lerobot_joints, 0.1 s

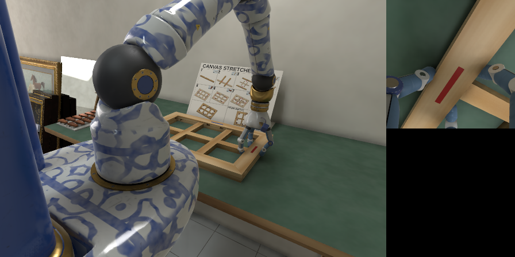R joints 15 49 5 96 -8 38 -96, 533 -101 26, -5 -2 -100, -2 100 -2, 63, tips 0 -30 148, 36 25 147, -37 23 146. Torso joints 590. Base. Camera -214 -297 404, 79 48 -38, 53 -85 3
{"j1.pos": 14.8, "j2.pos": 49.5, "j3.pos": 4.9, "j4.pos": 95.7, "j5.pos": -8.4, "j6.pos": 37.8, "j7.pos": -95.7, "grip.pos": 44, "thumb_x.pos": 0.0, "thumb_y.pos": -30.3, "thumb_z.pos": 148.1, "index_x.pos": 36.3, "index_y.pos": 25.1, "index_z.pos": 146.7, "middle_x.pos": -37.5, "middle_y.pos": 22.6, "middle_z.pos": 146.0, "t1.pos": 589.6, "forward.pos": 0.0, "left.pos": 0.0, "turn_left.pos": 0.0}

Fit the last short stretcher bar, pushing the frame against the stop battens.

{"j1.pos": 11.9, "j2.pos": 49.2, "j3.pos": 5.1, "j4.pos": 96.5, "j5.pos": -8.2, "j6.pos": 37.8, "j7.pos": -92.9, "grip.pos": 34, "thumb_x.pos": 0.0, "thumb_y.pos": -1.0, "thumb_z.pos": 135.1, "index_x.pos": 28.1, "index_y.pos": 6.6, "index_z.pos": 143.3, "middle_x.pos": -29.3, "middle_y.pos": 6.3, "middle_z.pos": 143.1, "t1.pos": 589.6, "forward.pos": 0.0, "left.pos": 0.1, "turn_left.pos": 0.0}
